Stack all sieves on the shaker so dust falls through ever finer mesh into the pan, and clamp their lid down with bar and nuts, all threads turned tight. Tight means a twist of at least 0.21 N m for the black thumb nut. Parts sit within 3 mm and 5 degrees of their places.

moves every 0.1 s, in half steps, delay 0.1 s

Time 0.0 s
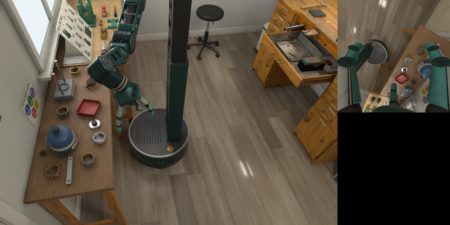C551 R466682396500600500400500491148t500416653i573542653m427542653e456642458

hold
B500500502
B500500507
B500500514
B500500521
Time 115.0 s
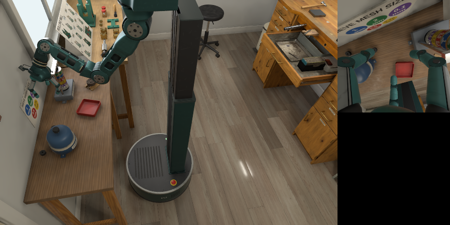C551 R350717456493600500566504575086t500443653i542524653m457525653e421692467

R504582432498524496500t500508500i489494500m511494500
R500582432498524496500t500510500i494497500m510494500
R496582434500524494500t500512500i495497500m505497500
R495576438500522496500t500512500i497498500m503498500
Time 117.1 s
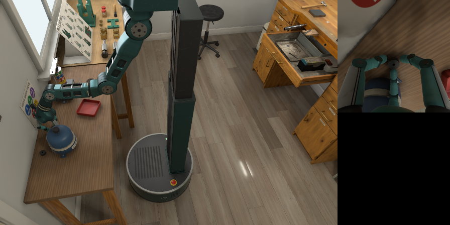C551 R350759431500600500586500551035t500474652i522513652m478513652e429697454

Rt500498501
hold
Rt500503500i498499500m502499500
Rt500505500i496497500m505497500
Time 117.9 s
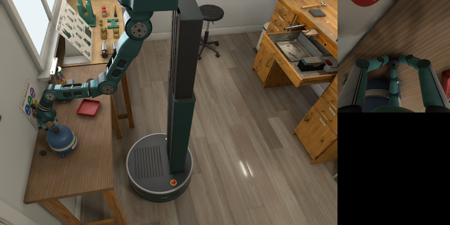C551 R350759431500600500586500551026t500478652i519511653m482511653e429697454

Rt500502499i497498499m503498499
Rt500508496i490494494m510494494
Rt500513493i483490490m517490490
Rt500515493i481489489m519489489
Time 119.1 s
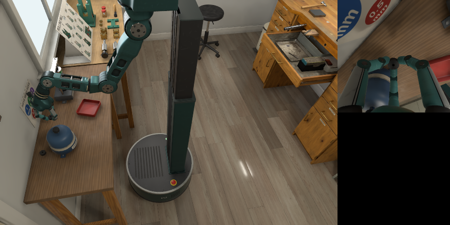C551 R350741438499600500586501551021t500481652i516509652m484509652e430698457

R498418566
R496418568
R496420570
R496420572
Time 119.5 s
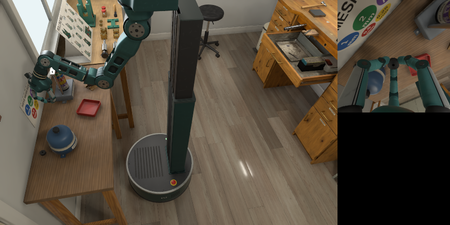C551 R350723453499600500587501550021t500481652i516509652m484509652e426695462

R496422574
R496426576
R496432580
R497444588
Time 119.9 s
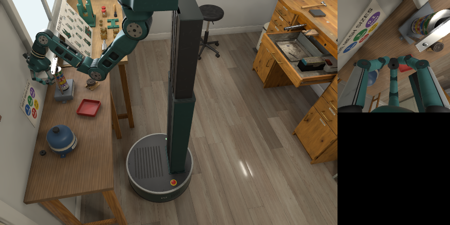C551 R349705472499600500587500550021t500481652i516509652m484509652e416688472

R495460594
R493478600
R492492605
R489504603
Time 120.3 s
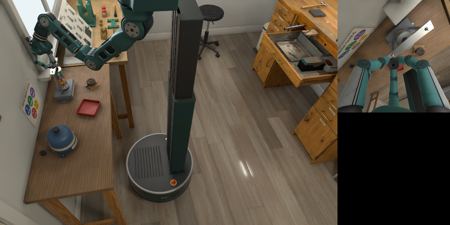C551 R348699491500600500587500550021t500481652i516509652m484509652e413683482

R489508595i484489491m517489490
R490508577500500500500i484489491m517489490
R493508552i484489491m517489490
R496504530i484489491m517489490
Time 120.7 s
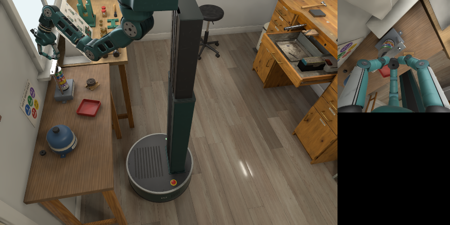C551 R345700510500600500587500550021t500481652i516509652m484509652e411677493

R497502514i484489491m517489490
R498500506i484489491m517489490
Ri484489491m517489490
Ri484489491m516489490
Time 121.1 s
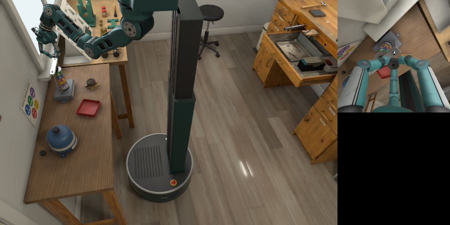C551 R345701513500600500587500550021t500481652i516509652m484509652e411676495

Ri484489491m516489490
Ri484489491m516489490
Ri484489491m516489490
Ri484489491m516489490
Ri484489490m516489490
R498500500i484488490m516489490
R490506507500498502500i484488490m516489490
R485512511500498504500i484489491m516488490
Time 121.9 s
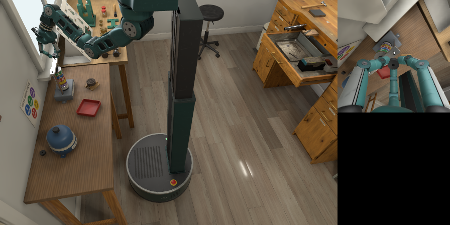C551 R344702513499600500586500551021t500481652i516509652m484509652e411675495

R487516511i484488491m516488490
R492518506500500502500i484488491m516488490
R498514502t500515492i484488490m516488490
R500510500i484488490m516488490
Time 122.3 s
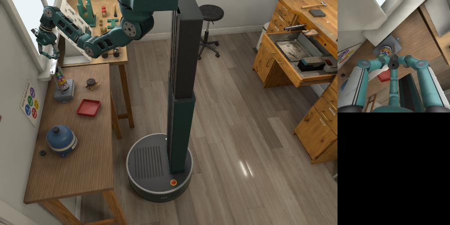C551 R342705515498600500586502551021t500481652i516509652m484509652e411675496

Ri484488490m516488490
Ri485488491m516488490
Rt500515493i485488491m516488490
Ri485488491m516488490
Ri485488491m516488490
R500500498i485488491m516488490
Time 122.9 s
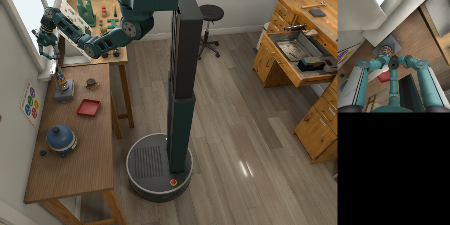C551 R342706515498600500586502551021t500481652i516509652m484509652e412676495

R500502498i485488491m516488490
R500504500i485488491m516488490
R500504500500502500500i485488491m516488490
R500502498500512500500i485488490m516488490
R498502498500524500500i485488490m515488490
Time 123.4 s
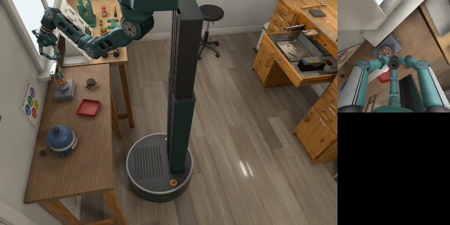C551 R342706515498600500587502549021t500481652i516509652m484509652e412676495

R500502498500542500500i485488490m515488490
R500502498500558500500i485488491m515488490
R500502498500564500500i485488491m515488491
R500502498500564500500i485487491m515488491
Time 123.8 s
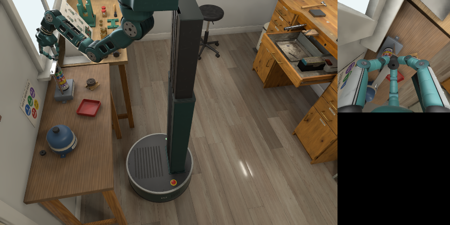C551 R342706515498600501599502510021t500481652i516509652m484509652e413680491

R500502498500550500500i485487491m515488491
R500502498502532500500i485487491m515488491
R500502500502516500500i485487491m515488491
Ri485487491m515488491
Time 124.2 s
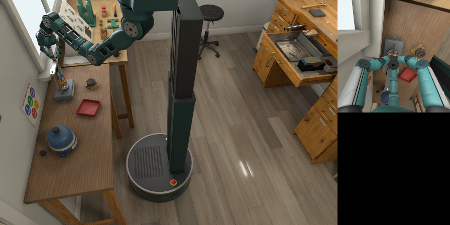C551 R342706515498600502599502484021t500481652i516509652m485509652e414681488

Ri485487491m515487491
Ri485487491m515487491
Rt500511495i489490494m511490494
Rt500504498i496497498m504497498
Rt500499500i501500500m499500500
Rt500499500
Rt500498500i501501500m499501500
Rt500498500i502501500m498501500
Rt500494500i505503500m494503500
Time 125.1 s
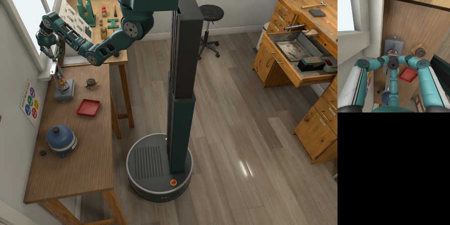C551 R342706515498600502599502483025t500478652i518510652m483510652e414681488

Rt500494500i506503500m493504500
Rt500496500
hold
hold
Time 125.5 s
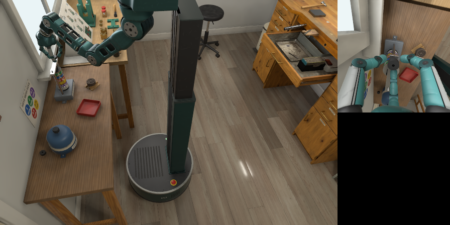C551 R342707515498600502599502483038t500472652i524514652m476514652e414682488

R498500500498500498500
R498500500498498498500
R498500500498496498500
R496500498
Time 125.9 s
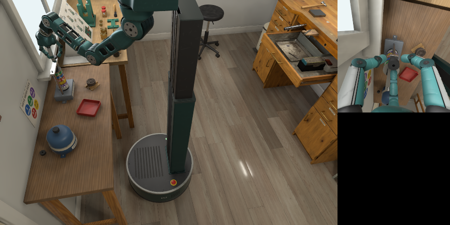C551 R342707515499600501599501484039t500472652i524514652m475514652e413681489

R481500489
R471500478500500498500
R489500475
R515500473
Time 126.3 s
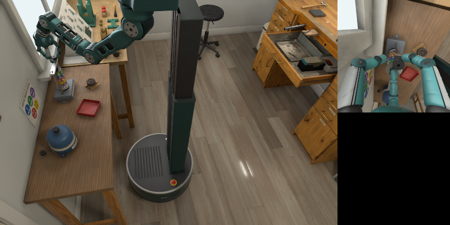C551 R339707513500600500599500485042t500472652i528516653m475514652e411678488

R531502482i492495498
R536502494i491495498
R533500512i492496498
R525500527i499499500
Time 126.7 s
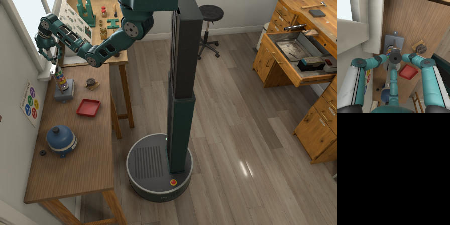C551 R344707510500600500599500485040t500472652i525514652m475514652e414683486

R512500537
R502502546i502501501
R492502544t500507498
R480500531t500507498
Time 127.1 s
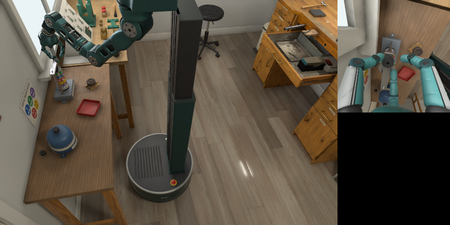C551 R345707516500600500599500486042t500467653i523513652m475514652e415682490

R466498510t500502500
R461498490
R459500476t500499501
R466502472t500499500m508495499
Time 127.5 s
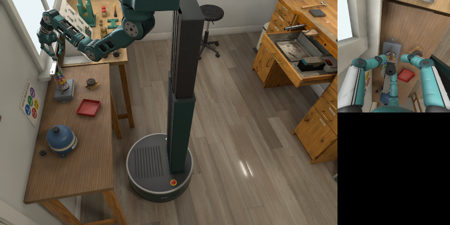C551 R340706518501600500599499486043t500473652i524514653m469518654e410676491

R486502469m508495499
R506500468m503499500
R524498469m499500500
R536500470498500500500
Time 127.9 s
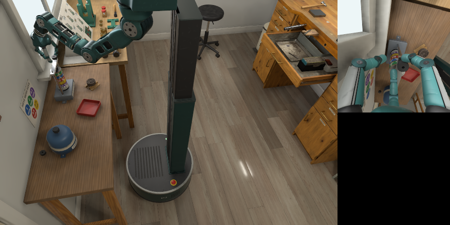C551 R337707513500600501599500485042t500472652i529517654m477513652e411679487

R537500480i494496498
R534500498i493496497
R529502518i497498499
R520502533i499500500
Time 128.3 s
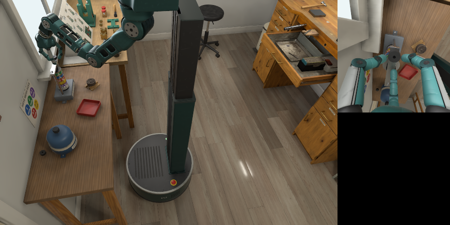C551 R344706510500600500599500485040t500472652i524514652m475514653e414683486

R508502542i501501501
R500502546t500505499
R488502537t500507499
R475500523t500506499
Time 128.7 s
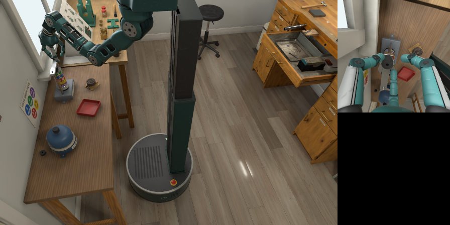C551 R345707517500600500599500486042t500468653i524514653m475514653e415682490

R464500502t500501500
R459500488
R461500476m506497499
R472502471t500499500m508495498
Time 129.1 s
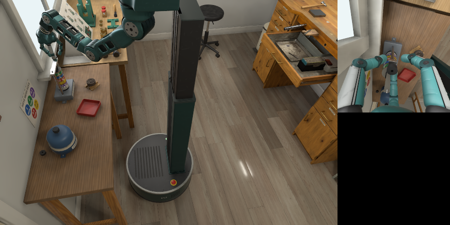C551 R340706519501600499599499486044t500473652i524514653m470518654e411677491

R494502468
R512498467m501499500
R526498469
R537500472i495497498
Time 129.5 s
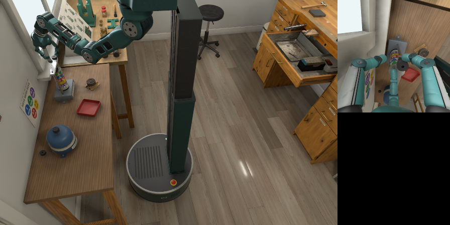C551 R338707512500600500599500485043t500472653i530517654m477513652e411679487

R537500486i492495498
R532500504i492496498
R525502525i498499500
R518502535i501500500
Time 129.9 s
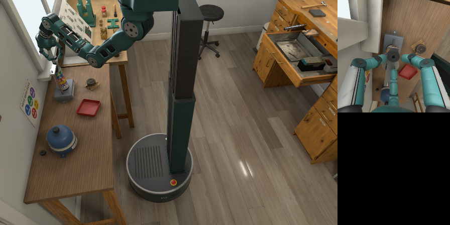C551 R345706510500600500599500485039t500472653i524514652m476514653e415683487

R506502544
R496502544t500506498
R484500533t500508498
R471498518t500504499
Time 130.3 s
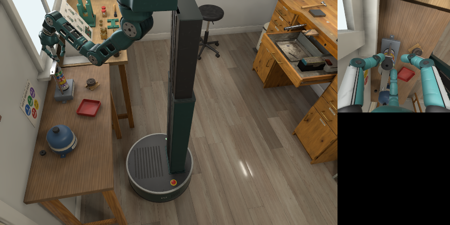C551 R345707518500600500599500486041t500469653i524514652m476514653e415682490

R464500498t500501500
R459500482t500499501
R463502474m506496498
R476502469t500499500m507496497
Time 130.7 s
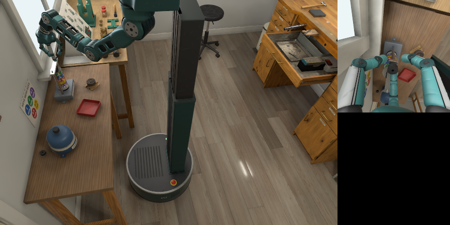C551 R339706517500600500599500486043t500472652i524514652m471517654e410676490

R498500468m504498498
R518498467m501500500
R532500470
R539500476i494497499
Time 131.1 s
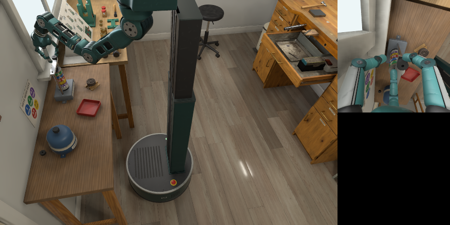C551 R339707512500600500599500485044t500472652i531518654m476514652e412680487

R536500490i492495498m499500500
R531502510
R522502529i499499499
R514502539i501501500
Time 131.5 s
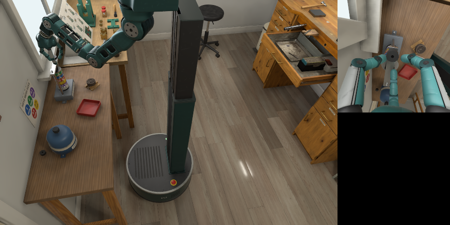C551 R346706511499600500599501486040t500470653i523513652m476514652e415683487

R504502546
R494502542t500507498
R479500527t500507498
R467498512t500503499
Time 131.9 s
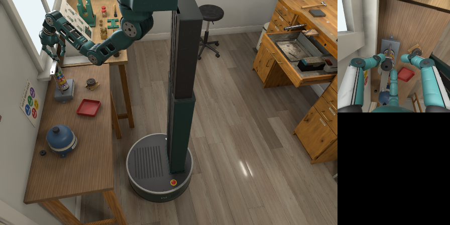C551 R345707518500600500599500486041t500470653i524514652m475514652e415681491

R462500492t500500501
R459500478t500499501
R466502472m508496499
R484502469m508495498
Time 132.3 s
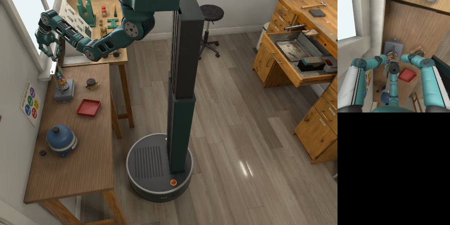C551 R339706518500600500599500486043t500472652i524514652m470517653e410677491

R506500468m503498499
R522498467m500500499
R534500470m498501501
R535500478i493496499
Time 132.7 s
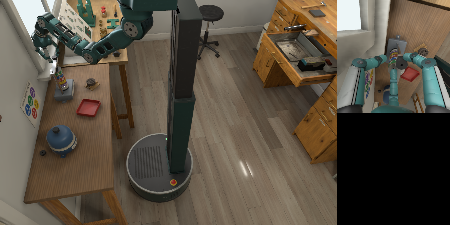C551 R339707512500600500599500485044t500472653i531518654m477513652e412681487

R522500493i492495498
R508502508i496498499
Ri499500500
hold
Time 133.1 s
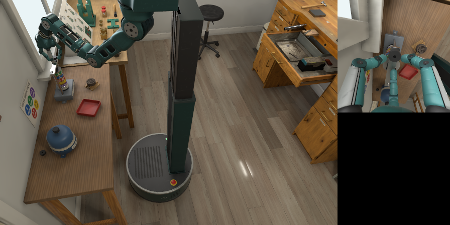C551 R343707510500600500599500485039t500472653i523513652m475514653e414682486

hold
R500498498i501501500
R502498502
R513500521
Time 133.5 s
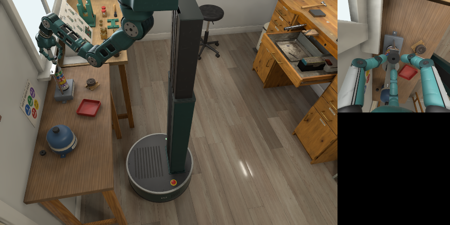C551 R344707511500600500599500485040t500472653i524514652m475514653e414682487

R522502539
R510502544
R494500538
R477498521t500505498
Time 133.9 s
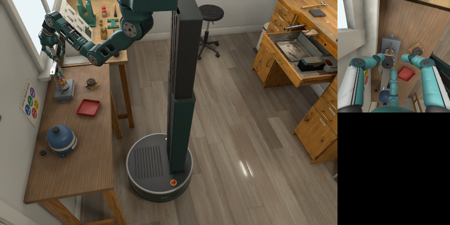C551 R345707518500600500599500485042t500470653i525514652m475514653e414681491

R464500506t500501499
R461500490m501499499
R463500478
R472502471t500499501m508495498
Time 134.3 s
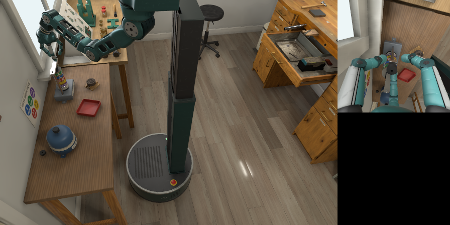C551 R339706518501600499599499486044t500472652i525514652m470517654e410676491

R490502466m507496498
R512500467m502499500
R526498469m499500500
R535500474i495497499
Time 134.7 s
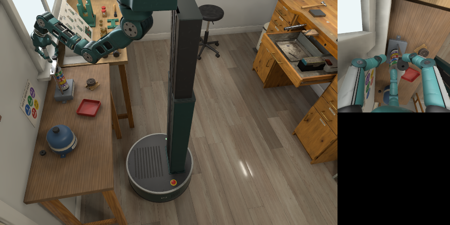C551 R337707513500600500599500485042t500471653i529517653m477513652e410678488

R537500484i492496498
R532500504i492496498
R527502523i497499499
R516502535i501500500
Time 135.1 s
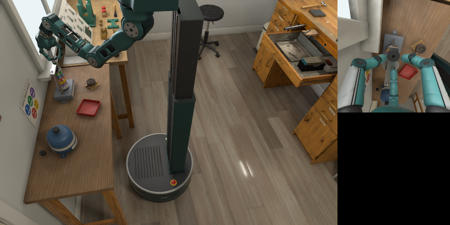C551 R345706511500600500599501485039t500471653i523513652m476514652e415683487

R508502544
R496502542t500506498
R484502535t500508497
R471498520t500505498
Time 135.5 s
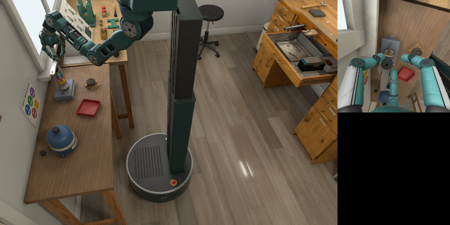C551 R345707517500600500599500486042t500469653i524514652m476514652e415682490

R464500498t500501500
R461500482t500499501
R463500476m507496499
R476502471m508495498
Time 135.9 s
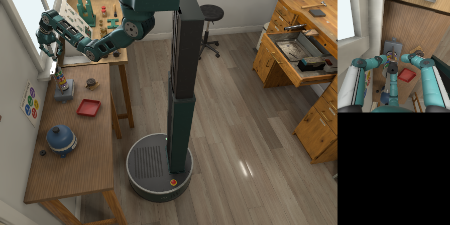C551 R339706518500600500599500486043t500473652i524514652m471517654e410676491

R496502466m505497499
R516498467m501500499
R530498468m499501500
R537500476i494497499
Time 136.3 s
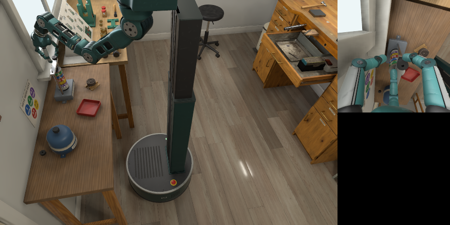C551 R338707513500600500599500485042t500472652i529517653m477513652e410678488

R537500488i492495498
R533500510i493496498
R524502529i498499500
R512502537i501501500
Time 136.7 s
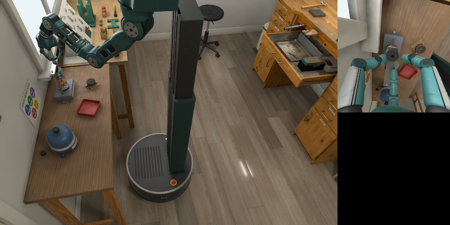C551 R346706511499600500599501486039t500471653i523513652m476514652e415683487

R504502546
R494504542t500506498
R482500531t500507498
R469498512t500503499
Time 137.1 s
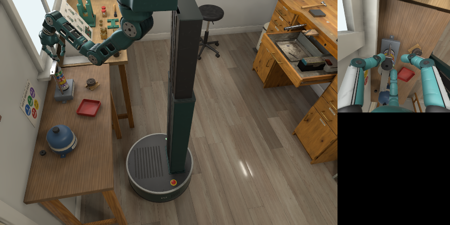C551 R345707518500600500599500486040t500470653i524514652m476514652e415681491

R462500494t500500501
R459500480
R465500474t500499500m507496498
R482502469m508495498
